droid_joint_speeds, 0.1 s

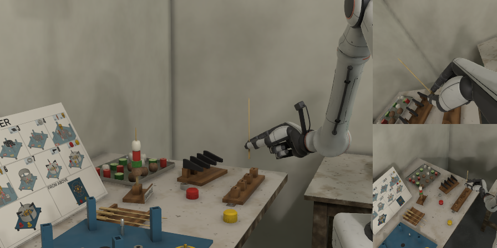R joints 82 45 108 128 62 -107, 339 -684 124, 90 -24 -36, -23 -97 6, 0, tips 22 52 176, 23 81 179, 9 63 92, -15 60 81, -31 58 74. Torso joints 530. Base. Camera 354 877 522, 12 -97 -21, -99 -12 0

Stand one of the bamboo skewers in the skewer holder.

[-0.01, 0.10, -0.02, 0.29, -0.20, 0.21, 1.00, 0.000, 0.000, 0.000, 0.000, 0.000, 0.000, 0.000, 0.000, 0.000, 0.000, 0.000, 0.000, 0.000, 0.000, 0.000, 0.000, 0.000, 0.000, 0.00]
